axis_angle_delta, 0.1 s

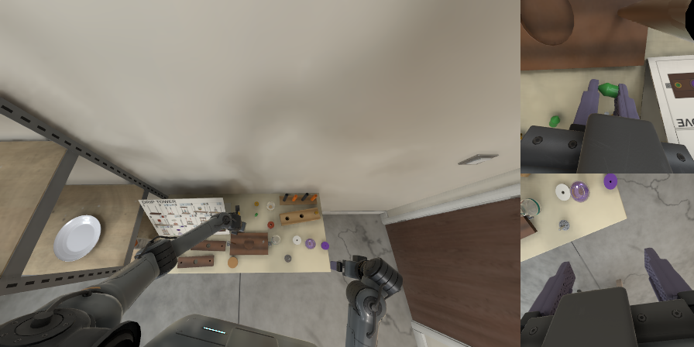R 222 -322 358, 0 0 -100, 0 -100 0, 94. L 316 160 48, 0 0 -100, 3 100 0, 24. Base. Head 11 66. Camera 218 12 1107, 40 8 -91, 19 -98 0

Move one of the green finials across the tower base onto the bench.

right position: 0.0 0.0 0.0; rotation: -0.95 -0.31 -0.07 0.1
left position: -0.2 -0.7 4.2; rotation: -0.47 0.84 0.27 0.1; gripper: 0.0
base: 0.0 0.0 0.0
head: -0.1 0.0
